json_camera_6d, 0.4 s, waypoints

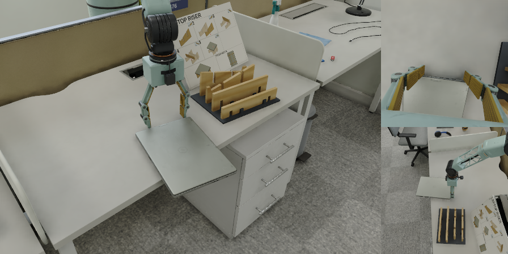R -92 -36 1185, -1 79 61, 89 -28 37, 130. Camera 718, 0 -79 -61
{"arm": {"position": [-0.092, -0.036, 1.185], "rotation": [-0.464, -0.543, 0.700, 0.886, -0.276, 0.373], "gripper": 0.130}}

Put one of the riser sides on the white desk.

{"arm": {"position": [-0.072, -0.098, 1.161], "rotation": [-0.347, -0.574, 0.742, 0.938, -0.208, 0.278], "gripper": 0.090}}
